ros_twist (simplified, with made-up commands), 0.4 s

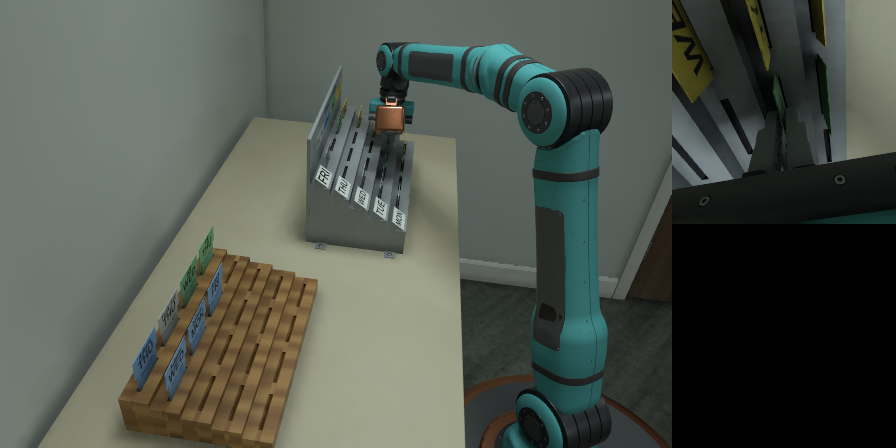R 436 -620 115, 1 13 -99, -100 6 0, 6. Base. Camera 473 739 812, 5 -82 -58, -99 -9 4

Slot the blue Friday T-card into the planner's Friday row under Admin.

twist: {linear: {x: 0.005, y: 0.049, z: 0.119}, angular: {x: 0.00, y: 0.00, z: 0.00}}
gripper: {position: 0.008}
cmd_vel: {linear: {x: 0.000, y: 0.000}, angular: {z: 0.000}}
